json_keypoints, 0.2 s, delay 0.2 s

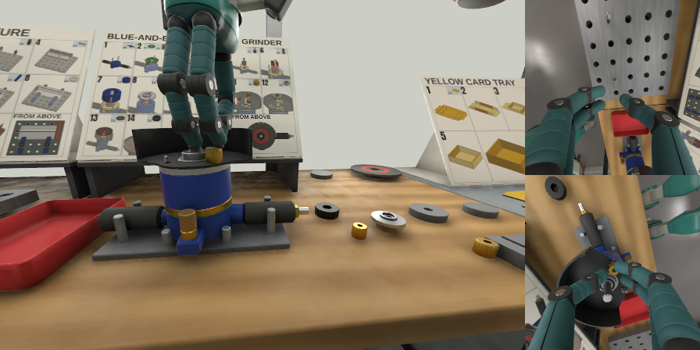R 406 21 135, -6 2 -100, -95 31 6, 12, tips 0 -14 144, 12 10 145, -12 19 148. L 372 452 194, 0 0 -100, 98 -17 0, 19, tips 0 19 145, 12 -18 146, -12 -18 147. Base. Head -6 16. Camera 190 -10 147, 96 -10 -27, -11 -99 0
{"right": {"points": [413.0, 19.3, 255.1, 421.2, 16.3, 134.3, 391.1, 26.2, 136.2], "thumb": [0.0, -14.5, 144.0], "index": [11.5, 10.0, 145.2], "middle": [-11.5, 18.8, 147.6]}, "left": {"points": [372.1, 452.3, 314.4, 391.8, 449.0, 194.4, 353.2, 455.8, 194.3], "thumb": [0.0, 18.6, 145.1], "index": [11.5, -17.7, 146.5], "middle": [-11.5, -17.7, 146.7]}, "base": [0.0, 0.0, 0.000], "head": [-0.107, 0.276]}

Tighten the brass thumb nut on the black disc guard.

{"right": {"points": [413.2, 22.7, 256.3, 423.2, 22.4, 135.5, 389.1, 22.3, 137.5], "thumb": [0.0, -16.4, 145.1], "index": [11.5, 14.0, 146.4], "middle": [-11.5, 16.3, 146.9]}, "left": {"points": [372.0, 452.3, 314.8, 391.9, 449.0, 194.9, 353.1, 455.8, 194.7], "thumb": [0.0, 19.5, 145.1], "index": [11.5, -18.5, 146.5], "middle": [-11.5, -17.6, 146.8]}, "base": [0.0, -0.2, 0.000]}
